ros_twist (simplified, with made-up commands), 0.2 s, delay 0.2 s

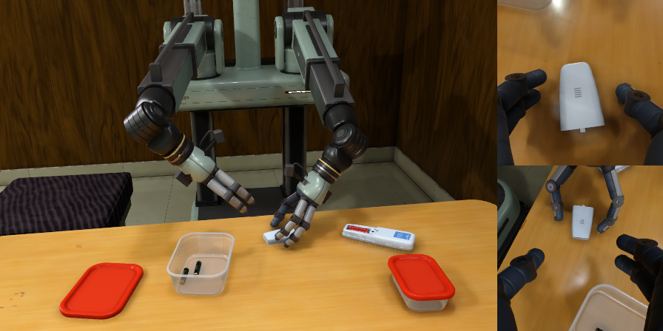R 670 -82 117, -17 65 -74, 92 38 12, 73, tips 0 -46 146, 12 44 147, -12 44 147. L 646 13 21, 15 -65 -74, -99 -10 -12, 74, tips 0 46 145, 12 -41 146, -12 -49 147. Camera 1558 -99 536, -93 5 -37, 7 100 -4

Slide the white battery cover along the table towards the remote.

right_twist: {linear: {x: 0.000, y: 0.000, z: 0.000}, angular: {x: 0.00, y: 0.00, z: 0.00}}
right_gripper: {position: 0.074}
right_thumb: {thumb_x: 0.000, thumb_y: 0.000, thumb_z: 0.000}
right_index: {index_x: 0.000, index_y: 0.000, index_z: 0.000}
right_middle: {middle_x: 0.000, middle_y: 0.000, middle_z: 0.000}
left_twist: {linear: {x: 0.000, y: 0.000, z: 0.000}, angular: {x: 0.00, y: 0.00, z: 0.00}}
left_gripper: {position: 0.087}
left_thumb: {thumb_x: 0.000, thumb_y: 0.000, thumb_z: 0.000}
left_index: {index_x: 0.000, index_y: 0.000, index_z: 0.000}
left_middle: {middle_x: 0.000, middle_y: 0.000, middle_z: 0.000}
